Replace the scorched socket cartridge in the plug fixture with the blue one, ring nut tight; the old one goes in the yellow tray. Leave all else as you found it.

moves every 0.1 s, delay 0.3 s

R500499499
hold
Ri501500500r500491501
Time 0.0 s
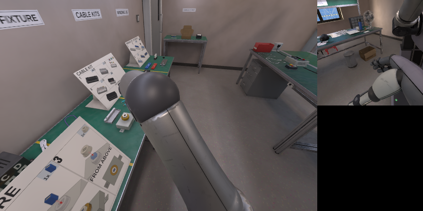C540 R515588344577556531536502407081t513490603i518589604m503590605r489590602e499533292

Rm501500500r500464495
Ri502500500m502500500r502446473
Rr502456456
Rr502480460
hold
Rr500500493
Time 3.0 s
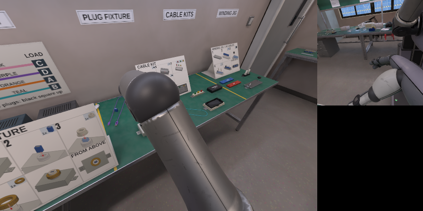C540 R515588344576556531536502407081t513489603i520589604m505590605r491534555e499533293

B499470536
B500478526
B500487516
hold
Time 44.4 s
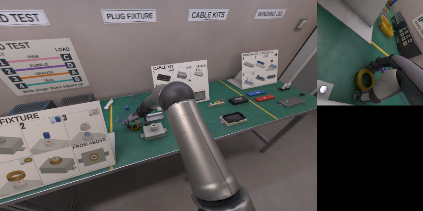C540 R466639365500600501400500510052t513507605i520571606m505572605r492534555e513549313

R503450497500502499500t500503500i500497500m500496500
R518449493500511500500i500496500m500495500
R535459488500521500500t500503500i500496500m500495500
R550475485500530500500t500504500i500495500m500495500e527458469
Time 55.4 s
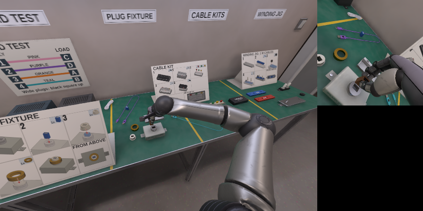C540 R490615354485599495464499593007t513529604i520548606m506549605r492534549e576575310

R480496487494490521500
R486497492495493515500
R492498495r499501499
hold
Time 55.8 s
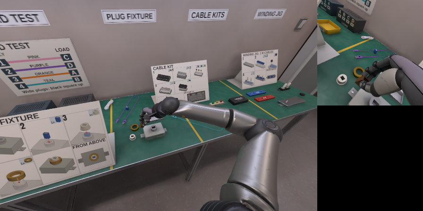C540 R480612348458589480450496587007t513529604i520548606m506549605r492535548e580577307

R498500498500500501500
R499499499
hold
B501500500
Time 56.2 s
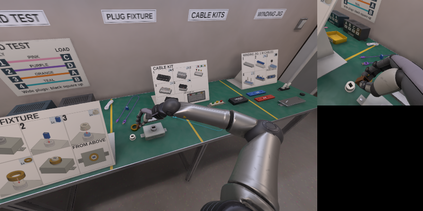C540 R478612347452585477448494585007t513529604i520548606m506549605r491536547e580578307

B508497503
B521492508
B536486514
B547482518
B555480521
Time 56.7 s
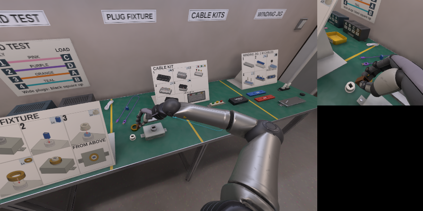C540 R478611348452585478448493585007t513529604i520548606m506549605r491536547e580578310

B558479522
B558479522
B552481520
B543484517
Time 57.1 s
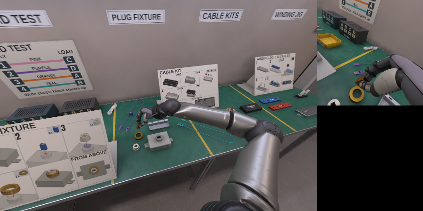C540 R478612347452585477448494585007t513529604i520548606m506549605r491536547e579578310

B531488512
B517493507
hold
hold
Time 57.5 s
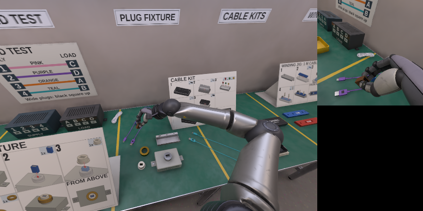C541 R478612347452585477448494585007t513529604i520548606m506549605r491536547e580578307

hold
hold
hold
hold
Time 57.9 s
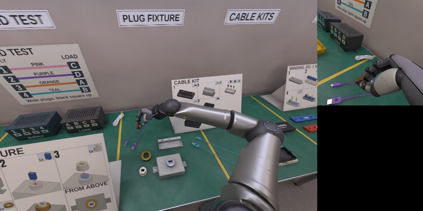C540 R478611347452585478448493585007t513529604i520548606m506549605r491536547e580578307

hold
R492500497499498500500
R484502496498496500500
R469505493495492500500
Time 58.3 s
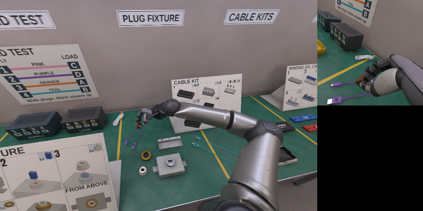C540 R478612347452585477448494585007t513529604i520548606m506549605r491536547e580578307

R457507490493490500500
R445508488491487500500
R437509486491486500500
R433510484491486500500
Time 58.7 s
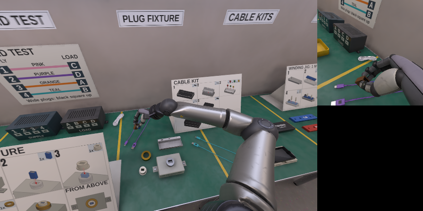C540 R472613346454584471443497582007t513529604i520548606m506549605r491536547e573577312

R432510483493488500500
R432510483494491500500
R433509483496493500500
R438509484497495500500
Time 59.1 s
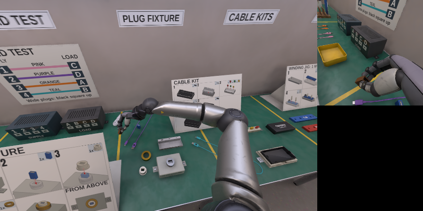C540 R451616340460580455430505572007t513529604i520548606m506549605r491536547e554577321

R445508485498497500500
R457506489499498500500
R470503492
R483502495500499501500
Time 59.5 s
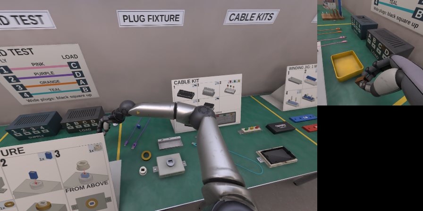C540 R429620335465577447424510565007t513529604i520548606m506549605r491536547e533579324

R493500497
hold
hold
hold
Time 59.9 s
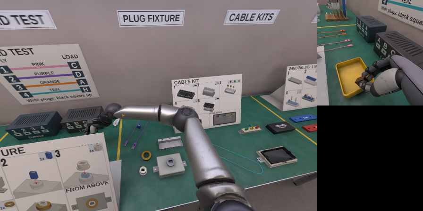C540 R419621332466577446423510563007t513529604i520548606m506549605r491536547e525581324

R495503498
R489506496
R480513493
R474516492
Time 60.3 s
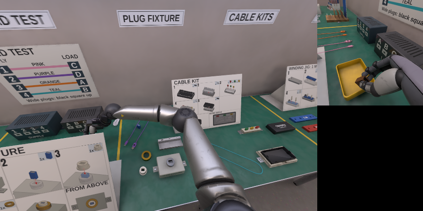C540 R418621332465577446423510563007t513529604i520548606m506549605r491536547e524581324

R475519491
R480518493
R488517495
R493515497
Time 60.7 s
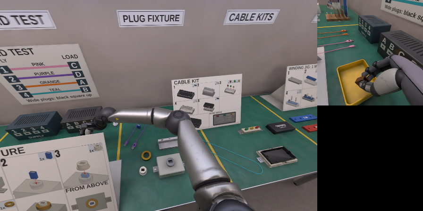C540 R411626330466577446423510563007t513529604i520548606m506549605r491536547e517583322

R496514498
R497513499t501512496i499492497m499495498
Rt500504499i500497499m500498499
R499503499t500499500i500501500m500501500
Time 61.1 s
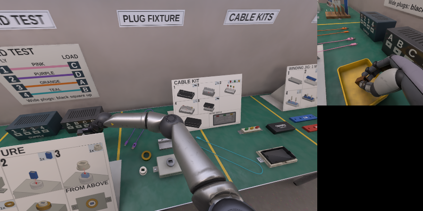C540 R407632329465577446423510563007t513529604i520548606m506549605r491536547e513587321

Rt500498500i499503500m500502500
Rt500497500i500504500m500503500
Rt500496500i500504500m500504500
Rt500495500i500507500m500505500r500499504
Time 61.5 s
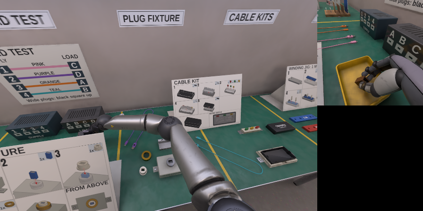C540 R407634329465577446423510563011t512527604i520550606m505550605r491536547e512588321

Rt500497500i500505500m500504500
Rr500499504
Rr501499504
Rm500501500r501499504
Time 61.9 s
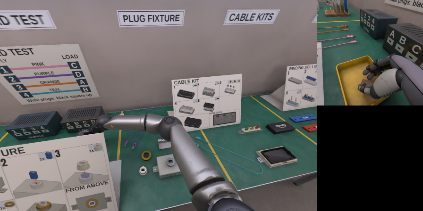C540 R407634329465577446423510563021t512522604i520556606m505555605r491535550e512588321

Rr500499504
R500500499
Rr500500503
hold
